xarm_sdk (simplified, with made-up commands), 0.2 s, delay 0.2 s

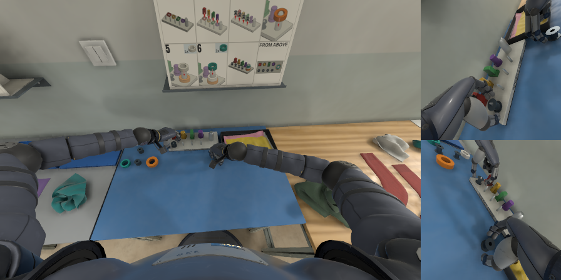R 491 -31 25, 0 0 -100, 83 56 0, 42, tips 15 18 124, 24 75 126, 6 75 125, -10 40 66, -21 39 59. L 585 202 40, 15 1 -99, -76 64 -11, 39, tips 15 -20 124, 24 -74 125, 7 -74 125, -10 -40 64, -21 -39 58. Base. Head 0 52. Camera 126 0 659, 62 0 -79, 0 -100 0
right.set_servo_cartesian([491.4, -31.4, 25.0, -179.8, -0.1, 124.0])
right.set_gripper_position(370)
right.move_thumb(14.8, 18.5, 124.4)
right.move_index(23.6, 75.4, 125.8)
right.move_middle(6.4, 75.2, 125.3)
right.move_ring(-9.6, 40.4, 65.5)
right.move_little(-21.2, 38.8, 59.5)
left.set_servo_cartesian([585.5, 202.2, 40.1, -173.5, 5.9, -129.2])
left.set_gripper_position(344)
left.move_thumb(14.6, -20.1, 124.0)
left.move_index(23.7, -73.6, 125.0)
left.move_middle(6.6, -74.1, 125.1)
left.move_ring(-9.8, -40.4, 63.6)
left.move_little(-21.1, -39.1, 57.5)
base.move(0.0, 0.0, 0.0)
head.move(0.0, 52.0)

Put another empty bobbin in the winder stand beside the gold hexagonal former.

right.set_servo_cartesian([491.4, -31.5, 25.1, -179.8, -0.1, 124.0])
right.move_thumb(14.9, 18.3, 124.4)
right.move_middle(6.3, 74.9, 125.5)
right.move_ring(-9.6, 40.4, 65.7)
right.move_little(-20.8, 38.8, 58.9)
left.set_servo_cartesian([580.7, 218.3, 68.5, -173.6, 5.9, -129.2])
left.set_gripper_position(348)
left.move_thumb(14.7, -19.1, 124.0)
left.move_index(23.7, -74.7, 125.0)
left.move_middle(6.6, -74.2, 125.0)
left.move_ring(-9.8, -40.4, 65.7)
left.move_little(-21.2, -39.1, 59.5)
base.move(0.1, 0.0, 0.0)
